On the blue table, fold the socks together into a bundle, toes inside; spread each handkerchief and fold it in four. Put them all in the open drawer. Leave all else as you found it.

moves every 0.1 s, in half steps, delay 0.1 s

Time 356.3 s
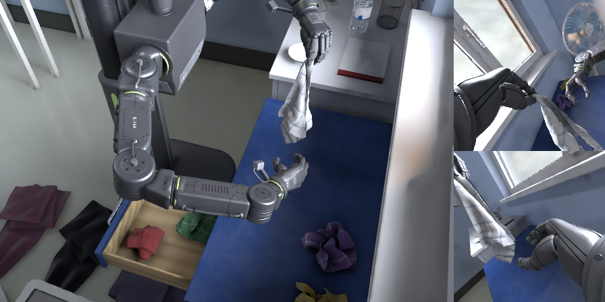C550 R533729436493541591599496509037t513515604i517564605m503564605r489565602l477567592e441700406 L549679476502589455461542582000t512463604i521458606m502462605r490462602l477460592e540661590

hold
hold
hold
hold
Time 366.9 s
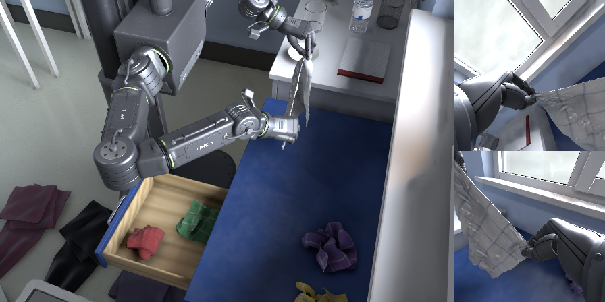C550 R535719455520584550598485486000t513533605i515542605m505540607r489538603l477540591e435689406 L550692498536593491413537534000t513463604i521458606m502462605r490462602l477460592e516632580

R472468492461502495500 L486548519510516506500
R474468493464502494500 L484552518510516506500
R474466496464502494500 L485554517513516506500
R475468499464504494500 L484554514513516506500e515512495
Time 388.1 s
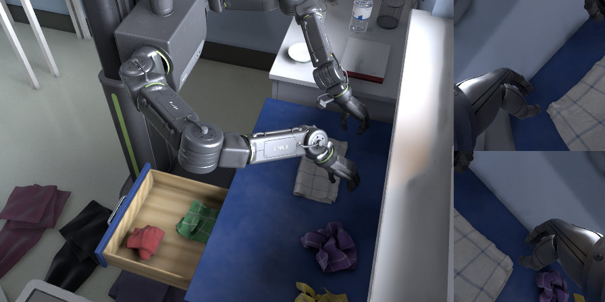C550 R573755437505600499598495480029t513519604i518560605m504560605r489561602l477562592e479692418 L590755486505600498411505545029t513481604i518440605m503439605r489440602l476438592e547689567

R496498507500492500500t500498500i500502500m500502500r500502500l500502500 L496494507500506500500
R493498512500484500500 L492490514500514500500
R490498520500472500500 L488482523500524500500
R487500525500464500500 L484478530500530500500
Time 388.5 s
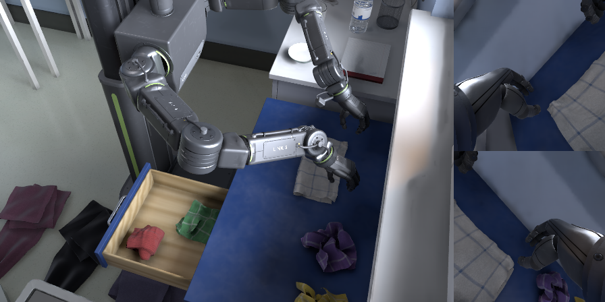C550 R573755438505600499599495486032t513517604i518562605m503562605r489563602l477564592e479692418 L590755487505600497413505549029t513481604i518440605m503439605r489440602l476438592e547689569

R487500529500458500500 L483476534500534500500
R486500531500456500500 L483476534500534500500
R486500531501456498500e498500499 L485476533499536502500
R486502531501456498500 L485478533499536502500
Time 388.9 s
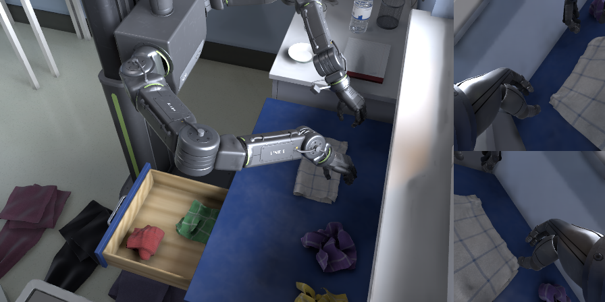C550 R571755442505600500600495509032t513517604i518562605m503562605r489563602l477564592e477692417 L587751492504600497424505565029t513481604i518440605m503439605r489440602l476438592e548687577

R487502532501456498500 L484478530500536500500
R488502535500456500500 L484478530500534500500
R488502535500456500500 L485478528500534500500
R488502535500456500500 L487480529500532500500e496494537
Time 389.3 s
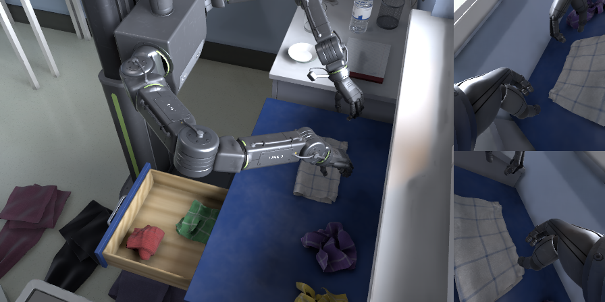C550 R569756447505600502594495533033t513517604i518562605m503562605r489563602l477564592e477693416 L585747496504600496438505579029t513481604i518440605m503439605r489440602l476438592e548685586

R488504535500454500500 L487480529500532500500e496496533
R490504536500454500500 L487482529500530500500e496502533
R491506537500454500500 L488482528499530502500e496508533
R490508539500456500500 L488482528499530502500e498510527
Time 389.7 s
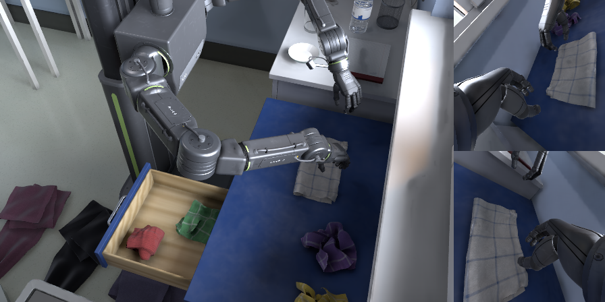C550 R567757453504600503583495556033t513517604i518562605m503562605r489563602l477564592e478697417 L583744501503600495454505588029t513481604i518440605m503439605r489440602l476438592e547684592

R490510539500456500500 L487482525499530502500
R490514539500456500500 L487484525500530500500
R491516537501456498500 L487482525500532500500
R492518535501456498500 L487482525500534500500
